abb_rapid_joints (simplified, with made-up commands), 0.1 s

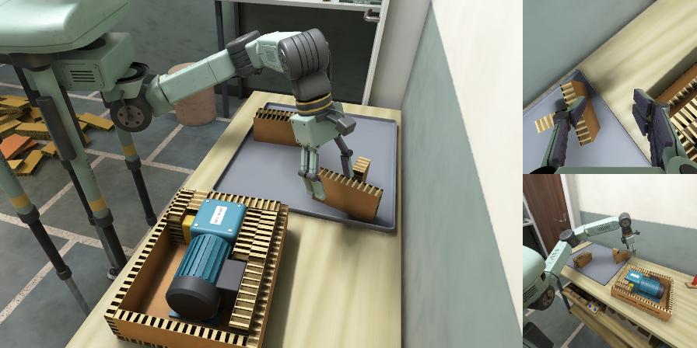R joints -11 112 75 81 83 91 -20, 745 -340 1048, 29 -21 -93, -79 -60 -11, 74. Torso joints 597. Base. Camera 630 -869 1490, -4 77 -63, 100 4 0
MoveAbsJ [-11.4,112.2,75.2,80.8,82.7,90.9,-19.6], v10, fine, tool0;
g_MoveTo 74.2;
Set_torso [596.9];
Set_base [0.0,0.0,0.0];

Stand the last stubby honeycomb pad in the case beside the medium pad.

MoveAbsJ [-16.2,111.6,75.0,79.2,81.9,91.5,-22.6], v400, fine, tool0;
